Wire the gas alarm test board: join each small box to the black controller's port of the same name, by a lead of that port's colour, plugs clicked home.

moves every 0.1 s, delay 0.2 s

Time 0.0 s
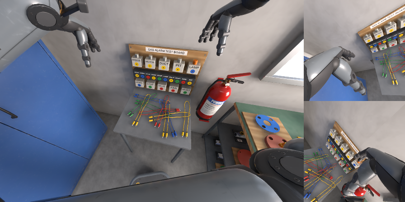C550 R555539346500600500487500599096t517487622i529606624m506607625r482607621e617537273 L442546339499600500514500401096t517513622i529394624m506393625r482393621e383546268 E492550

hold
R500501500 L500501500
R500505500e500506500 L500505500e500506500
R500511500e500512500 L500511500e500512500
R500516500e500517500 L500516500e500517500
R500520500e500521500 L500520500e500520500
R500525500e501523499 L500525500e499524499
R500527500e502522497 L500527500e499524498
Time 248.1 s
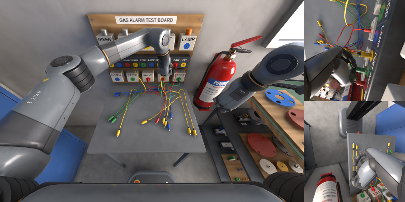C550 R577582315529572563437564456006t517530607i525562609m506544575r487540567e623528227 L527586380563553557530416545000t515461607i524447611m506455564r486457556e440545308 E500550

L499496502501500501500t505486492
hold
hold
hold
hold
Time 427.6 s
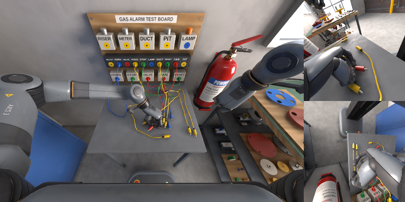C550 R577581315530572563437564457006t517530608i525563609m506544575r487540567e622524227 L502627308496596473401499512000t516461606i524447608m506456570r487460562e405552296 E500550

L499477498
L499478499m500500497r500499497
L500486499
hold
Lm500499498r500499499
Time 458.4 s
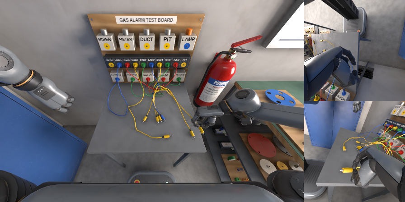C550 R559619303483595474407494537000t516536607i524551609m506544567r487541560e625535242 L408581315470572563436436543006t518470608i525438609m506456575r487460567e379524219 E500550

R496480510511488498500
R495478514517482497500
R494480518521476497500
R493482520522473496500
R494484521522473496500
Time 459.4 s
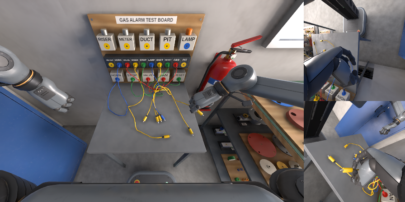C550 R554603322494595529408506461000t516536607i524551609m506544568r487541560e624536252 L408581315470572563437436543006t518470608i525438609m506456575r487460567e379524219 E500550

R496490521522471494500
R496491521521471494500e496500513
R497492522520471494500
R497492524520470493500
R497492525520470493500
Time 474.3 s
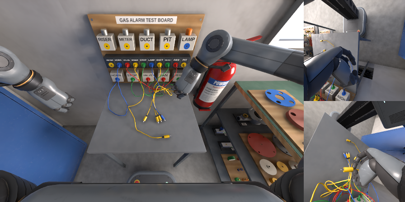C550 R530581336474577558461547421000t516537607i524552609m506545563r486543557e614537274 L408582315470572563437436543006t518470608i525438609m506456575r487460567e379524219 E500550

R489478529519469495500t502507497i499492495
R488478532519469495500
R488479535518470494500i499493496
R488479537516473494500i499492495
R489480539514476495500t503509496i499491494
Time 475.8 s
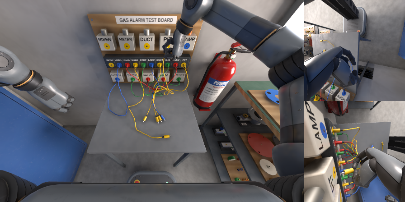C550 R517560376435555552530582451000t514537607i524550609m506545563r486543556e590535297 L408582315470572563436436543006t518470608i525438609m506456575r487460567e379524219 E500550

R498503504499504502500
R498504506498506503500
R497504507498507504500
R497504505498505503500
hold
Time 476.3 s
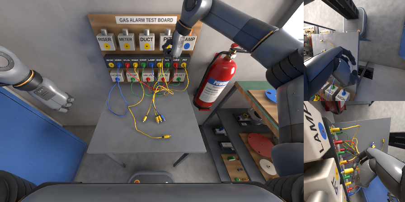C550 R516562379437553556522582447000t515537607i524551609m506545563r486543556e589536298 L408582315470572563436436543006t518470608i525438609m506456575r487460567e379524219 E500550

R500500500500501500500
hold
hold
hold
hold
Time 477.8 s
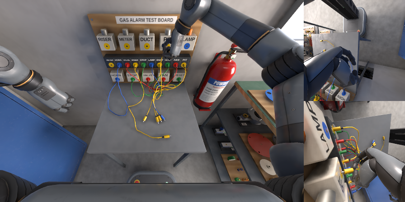C550 R516561381437553557521582447000t514537607i524551610m506545563r486543556e588536299 L408582315470572563436436543006t518470608i525438609m506456575r487460567e379524219 E500550

R506496501503497497500t504511495i499489492
R506495501504497497500t504512494i499487491
R506495501505497497500t505513493i499485489
R505494501504497497500t505514492i499484488
R503493501504497497500
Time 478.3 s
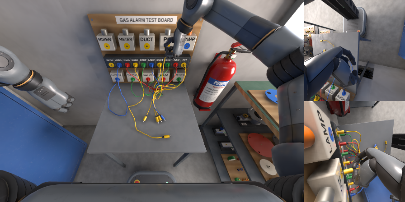C550 R519560381437553557529584454000t515538607i524552610m506545563r486543557e590534298 L408582315470572563436436543006t518470608i525438609m506456575r487460567e379524219 E500550

R502494501
hold
hold
hold
hold
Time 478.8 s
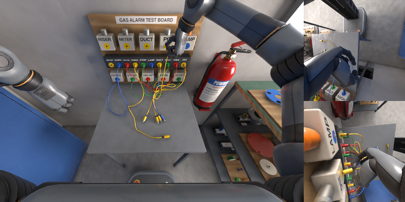C550 R520559381437553557532584457000t515539607i524552610m506545563r486543557e590533297 L408582315470572563437436543006t518470608i525438609m506456575r487460567e378524219 E500550

R497496502
R496494503
R497494506
R498495508
R500496508
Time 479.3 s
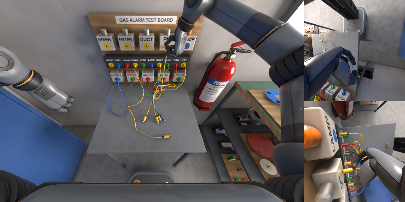C550 R519558382437553557532584457000t515540606i524554611m506545563r486543557e589533298 L408581315470572563437436543006t518470608i525438609m506456575r487460567e379524219 E500550

R501496508
R499496507
R498496507
R498497507502500500500
R498498507
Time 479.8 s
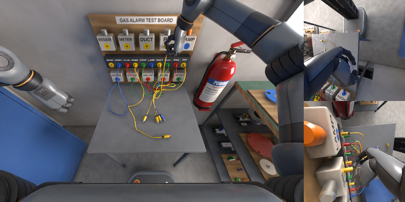C550 R519558383437554556532584456000t515541606i525555611m506545563r486543557e587533299 L408581315470572563437436543006t518470608i525438609m506456575r487460567e379525219 E500550

R499498503
R501498500
R501497499
R500497498e502495498
R500497498
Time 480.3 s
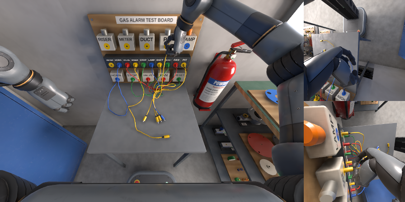C550 R519558382437553557532584457000t515541606i525554611m506545563r486543557e588533298 L408582315470572563436436543006t518470608i525438609m506456575r487460567e379524219 E500550

hold
hold
R500497501
R500496503
hold
R501496504
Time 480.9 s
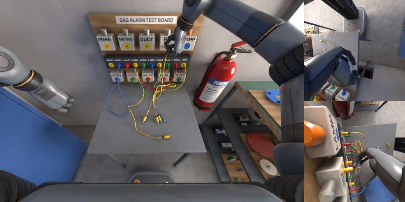C550 R519558382437553557532584457000t515541606i525554611m506545563r486543557e588532298 L408582315470572563437436543006t518470608i525438609m506456575r487460567e379524219 E500550

R501496503
R501497501
R501497500
R501497499
hold
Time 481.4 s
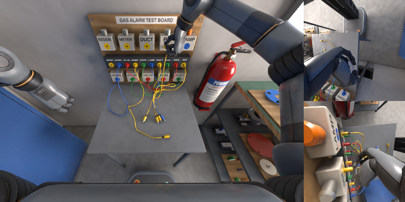C550 R519558382437553557532584457000t515541606i525555611m506545563r486543557e588532298 L408582315470572563436436543006t518470608i525438609m506456575r487460567e379524219 E500550

hold
Rt504510495i499483488m500500501r500499500
Rt503502498i499493493m500499505r500498504
Rt502493502i500504497m500500506r500500506
Rt502490502i501508497m500498508r500498508
Rt502489502i501507498m500499507r500499507
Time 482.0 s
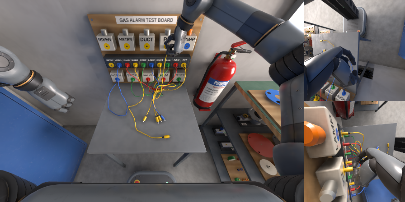C550 R519557382437553557532585457000t516539606i525556611m506544567r487542560e588532298 L408582315470572563436436543006t518470608i525438609m506456575r487460567e379524219 E500550

Rt502490502i501506499m500500505
Rt500497500i500502500
hold
Rt499502500i500499501
Rt500501500
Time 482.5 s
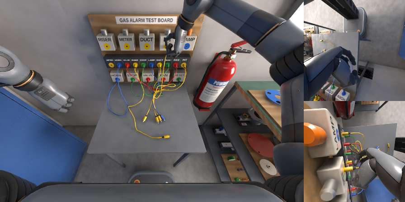C550 R519557382437553557532585458008t517529608i525564609m506544574r487541567e589532297 L408582315470572563436436543006t518470608i525438609m506456575r487460567e379524219 E500550

R502499498t500501500
R504497496
R507494490
R509492483
R508494473t500499500i500501500
R504499464
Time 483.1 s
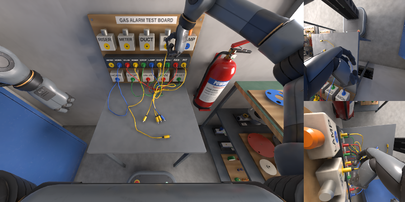C550 R522555379437552557532585458007t517530608i525563609m506544575r487541567e593531295 L408582315470572563436436543006t518470608i525438609m506456575r487460567e379524219 E500550

R500509458496505501500
R497521457489513504500
R496527460484520506500
R496530464481524506500
R496531469479526505500
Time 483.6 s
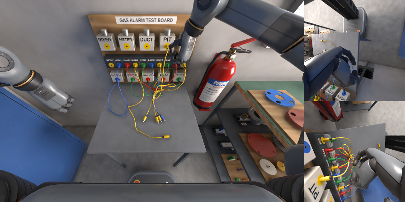C550 R522560359443556560522581446008t517529608i525564609m506544575r487541567e604533287 L408582315470572563436436543006t518470608i525438609m506456575r487460567e379524219 E500550

R496530473478527505500
R496530475478527504500
R496529477477527503500
R496529478476526501500e499508503
R496529480476526500500e497506504
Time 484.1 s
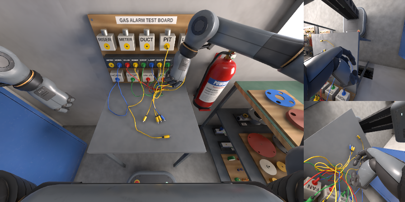C550 R521578343468575557480554418008t517529608i525564609m506544575r487541567e606538286 L408582315470572563436436543006t518470608i525438609m506456575r487460567e379524219 E500550

R496529482476526499500
R497530483476526498500
R497532483476525497500
R497533484476525496500
R497533486476524495500
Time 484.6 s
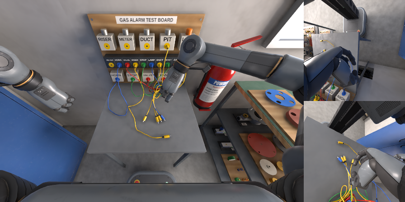C550 R520595331491596528438517423008t517529608i525564609m506544575r487541567e604543288 L408581315470572563436436543006t518470608i525438609m506456575r487460567e379524219 E500550

R498534486477522495500
R498533488480518495500
R498531490483515495500
R499529492488511496500
R500526494495505499500
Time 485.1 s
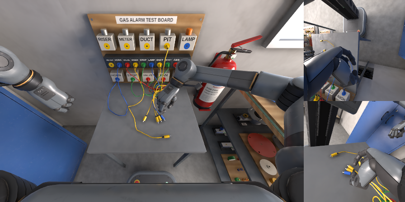C550 R519613322504599486412496452008t517529608i525564609m506544575r487541567e601553291 L408581315470572563436436543006t518470608i525438609m506456575r487460567e379524219 E500550

R500518496
R500508498
hold
hold
R500500500
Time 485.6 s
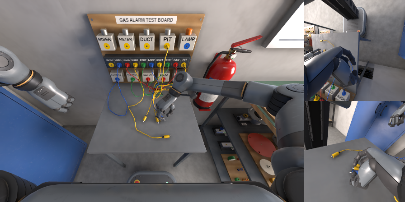C550 R519623319504597478409495459008t517529608i525564609m506544575r487541567e601556291 L408581315470572563436436543006t518470608i525438609m506456575r487460567e379524219 E500550

R500499501501501500500i500499500
R499495503504504503500t501503499i500497499m500500499r500500499
R497490506508507507500t500501500i500499500m500500501r500499500
R497490506509509508500
R498492506509509508500m500500501
R497496507510509509500
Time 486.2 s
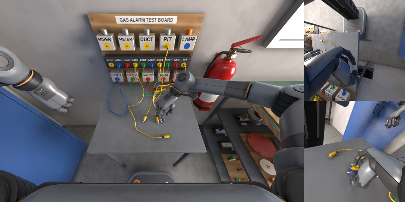C550 R517620322497599486407492465006t518530607i525562609m506544575r487540567e606555286 L408582315470572563436436543006t518470608i525438609m506456575r487460567e379524219 E500550

R497499506509508508500
R498500503505505505500
R500500501
hold
hold
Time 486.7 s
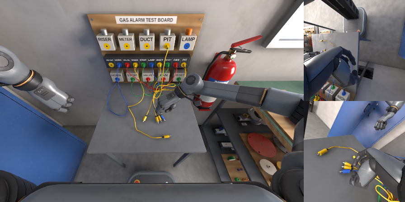C550 R516619325484599501404485476007t517530608i525563609m506544575r487540567e611556281 L408581315470572563436436543006t518470608i525438609m506456575r487460567e378524219 E500550

R498505500499496499500t500501500i500499500
R496509499497492498500
R495511499497490497500
R495510500497491497500
R496509501498495499500
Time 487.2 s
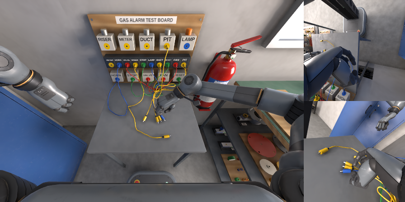C550 R515622325486599497406485469006t517531608i525562609m506544575r487540567e607558285 L408581315470572563437436543006t518470608i525438609m506456575r487460567e378524219 E500550

R496509501499498500500
R497508501
R497506501
R498504501
hold
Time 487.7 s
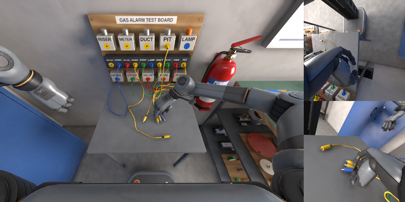C550 R513626325488599493408486463005t517531608i525562609m506544575r487540567e603561288 L408581315470572563437436543006t518470608i525438609m506456575r487460567e379524219 E500550

R500501500
hold
hold
hold
R499499502497500504500
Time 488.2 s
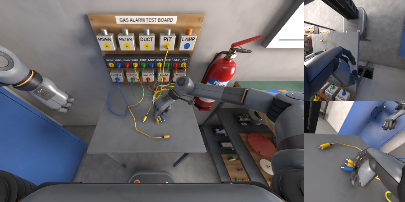C550 R512627325488599493408486463005t517531608i525562609m506544575r487540567e603562288 L408581315470572563436436543006t518470608i525438609m506456575r487460567e379524219 E500550

R498497503495500507500
R497499504496500505500
R497501505
R497503503
R499504501
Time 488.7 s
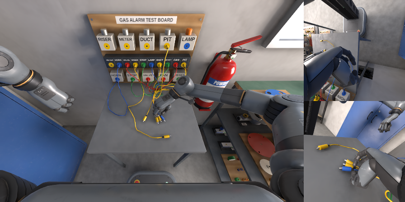C550 R511627326481597488409478464005t517531608i525562609m506544575r487540567e602565288 L408581315470572563437436543006t518470608i525438609m506456575r487460567e378524219 E500550

R502504498
R504502496
R504500495
R503500496
R502500498i500501500
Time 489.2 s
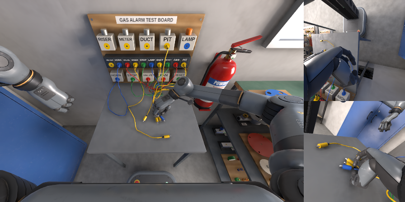C550 R512628326481598488409478464005t517531608i525562609m506544575r487540567e603565287 L408581315470572563436436543006t518470608i525438609m506456575r487460567e379524219 E500550

R501500499
hold
hold
hold
hold
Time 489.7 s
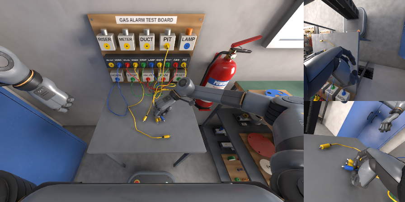C550 R512628325481598488409478464005t517531608i525562609m506544575r487540567e603565287 L408581315470572563436436543006t518470608i525438609m506456575r487460567e379524219 E500550

Rt500502500i500497500
R501500500t500505500i500495500
hold
Ri500495500
Rt500498500i500499500
Rt501504497i500495497m500500498r500501499
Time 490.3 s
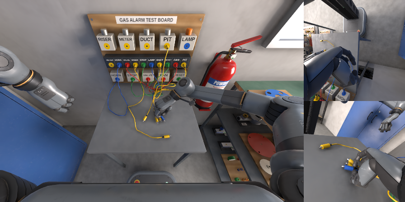C550 R513628325481598488409478464000t517535608i525558609m506544575r487540567e603565287 L408581315470572563436436543006t518470608i525438609m506456575r487460567e379524219 E500550

R500501500t502510494i499491494m500500497r500500497
Rt502514492i499487491
R500500500i499487492m500500497r500500497
R501496500t504515492i499486492m500500497r500500497
R502491500t502509496i499491495m500500497r500500497
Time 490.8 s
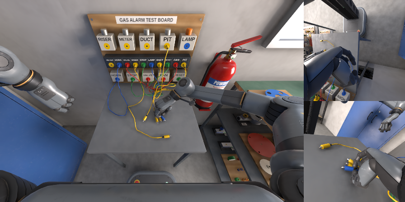C550 R513629325481598488409478464000t517537606i525554607m506544572r487540564e603565287 L408581315470572563436436543006t518470608i525438609m506456575r487460567e379524219 E500550

R504486500m500500497r500500497
R506483500t503511496i499490495m500500497r500500497
R508482501t503511495i499489494m500500497
R508483501t503512495m500500497r500501497
R505489500t503513494i499488492m500500497
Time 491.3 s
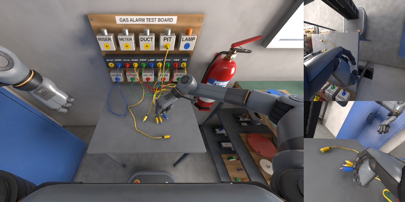C550 R515622325481598488409478464000t516539606i525553608m506544568r487540560e606561285 L408581315470572563436436543006t518470608i525438609m506456575r487460567e379524219 E500550

Ri499487492m500500497
R500500500t503512494i499488493m500501498r500501499
Rt503509496i499490495r500502500
Rt503506497i500493496m500500502r500501501
Rt503504499i500496498m500499503r500500502
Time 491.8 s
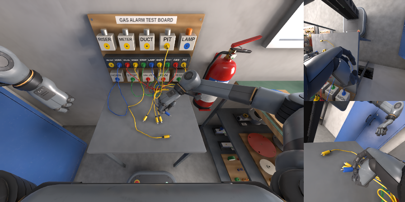C550 R517618325481598488409478464000t515539607i524553609m506545564r487542557e607560285 L408581315470572563436436543006t518470608i525438609m506456575r487460567e379524219 E500550

Rt503504499m500499504r500499503
Rm500499504r500499504
Rt502504498
Rt502505498i500495497m500500502
Rt502506497
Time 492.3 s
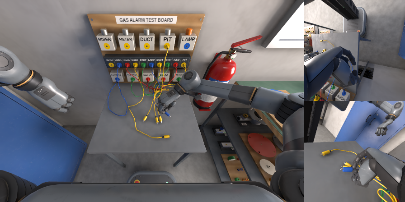C550 R516618325481598488409478464000t516538608i524553609m506544568r487541561e607560285 L408581315470572563436436543006t518470608i525438609m506456575r487460567e379524219 E500550

Ri499494496
hold
R502499496t502508496i499493495m500500499r500500499
R505498490
R508497484t502509496i499492495
R509497481
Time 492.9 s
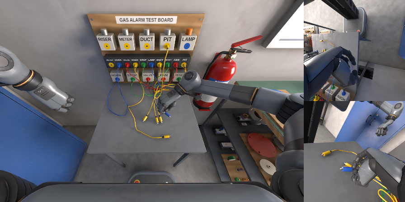C550 R517618323481598488409478464000t516538608i524553609m506544569r487541561e608559283 L408582315470572563436436543006t518470608i525438609m506456575r487460567e379524219 E500550

R510496480t503510495i499491494m500500499r500500499
R511495479
R512495478t503511494i499489493m500500498r500500498
R512495479
R512495480t504512493i499488492r500501499
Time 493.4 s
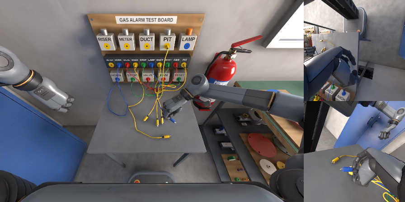C550 R523616312481598489409478464000t515539608i524553609m506544568r487541560e616555274 L408582315470572563436436543006t518470608i525438609m506456575r487460567e379524219 E500550

R511495480
R511496482t504513493i499487491m500501499r500501499
R510496484
R507497489t504514492i499486490m500501498r500500499
R503499495
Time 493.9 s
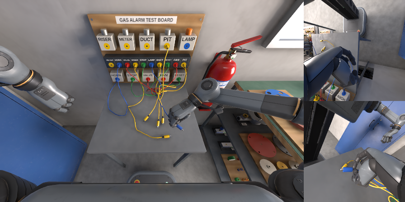C550 R529613302481598489409478464000t515539607i524552609m506545566r487542558e621550265 L408581315470572563436436543006t518470608i525438609m506456575r487460567e379524219 E500550

hold
Rt504512494i499489492r500500499
Rt504509496i499491494r500500499
Rt504506497i500494496m500499502r500500501
Rt503504498i500496497m500499503r500499503
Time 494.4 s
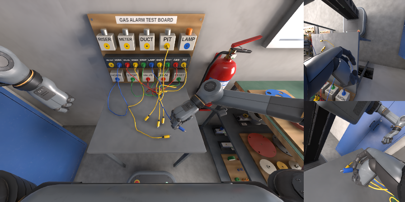C550 R530613301481598488409478464000t515539607i524552609m506545564r487542557e621549263 L408582315470572563436436543006t518470608i525438609m506456575r487460567e379524219 E500550

Rm500499504r500499504
hold
R500499499
Rt503506498i500494497m500500501r500500501
hold
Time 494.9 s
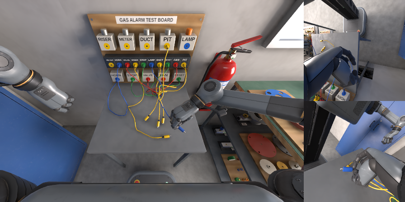C550 R530613301481598488409478464000t515539608i524553609m506544569r487541561e621549263 L408581315470572563436436543006t518470608i525438609m506456575r487460567e379524219 E500550

Rt503507497i499493496
hold
Rt503508496i499491495m500500499r500500499
Rt503509495i499491494
hold
Rt503511494i499490493m500500499r500500499
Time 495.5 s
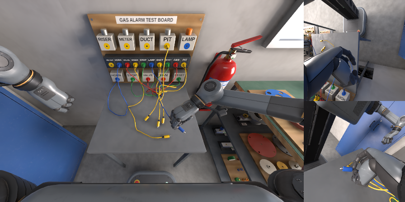C550 R530613301481598488409478464000t515539608i524552610m506544569r487541561e621549263 L408581315470572563436436543006t518470608i525438609m506456575r487460567e379524219 E500550

hold
hold
Rt504512494i499488492m500501499r500501499
hold
Rt505513493i499487491m500500498r500501498
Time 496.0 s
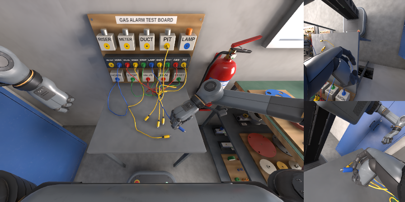C550 R530613301481598488409478464000t515539608i524552610m506544568r487541560e621549263 L408581315470572563436436543006t518470608i525438609m506456575r487460567e379524219 E500550

hold
R501494502503498500500t505514492i499486490m500500498
R503482508508495501500
R504473514514490501500t505515491i499485489r500500499
R505469520520485501500e499484501
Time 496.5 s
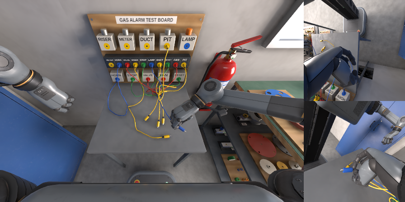C550 R530611301481598491410479461000t514539608i524552610m506544565r487542558e622548263 L408581315470572563437436543006t518470608i525438609m506456575r487460567e379524219 E500550

R506469524524481501500
R507471526526479501500t505513493i499487491m500500499 L500500500
R508473527527477500500t505511495i499489493
R508474527526477499500t504507497i499492495m500500501r500500501
R507475527525476498500t504504498i500495497m500500503r500499502
